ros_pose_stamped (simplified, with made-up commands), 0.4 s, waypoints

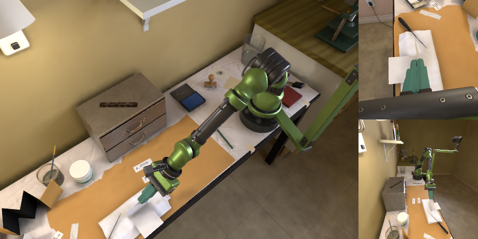R 563 194 105, 71 15 -69, 31 -94 11, 0. Camera 566 492 921, -22 -53 -82, -93 37 0
pose: {position: {x: 0.5625, y: 0.1935, z: 0.1047}, orientation: {x: -0.904, y: -0.167, z: -0.393, w: 0.011}}
gripper: {position: 0.0000}

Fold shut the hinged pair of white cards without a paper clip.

pose: {position: {x: 0.5562, y: 0.2145, z: 0.0971}, orientation: {x: -0.878, y: -0.223, z: -0.407, w: -0.116}}
gripper: {position: 0.0023}
